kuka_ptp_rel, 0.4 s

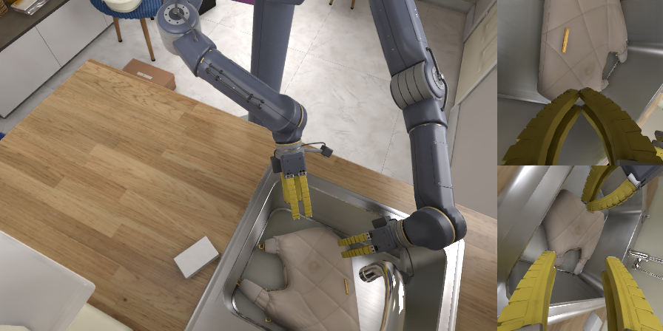R joints 75 -10 -96 62 -152 57 -42, 713 284 929, 57 41 -72, 67 28 69, 79. L joints 60 35 -44 31 -117 95 -8, 748 436 852, 19 -56 -80, 56 -61 56, 0. Camera 1042 239 1656, -48 -14 -87, -33 94 3

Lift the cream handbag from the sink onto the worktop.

R: GRIP(78.1)
L: PTP_REL {A1 -1.28, A2 0.67, A3 -1.07, A4 4.92, A5 -2.49, A6 -5.42, A7 -0.07}
L: GRIP(37.4)
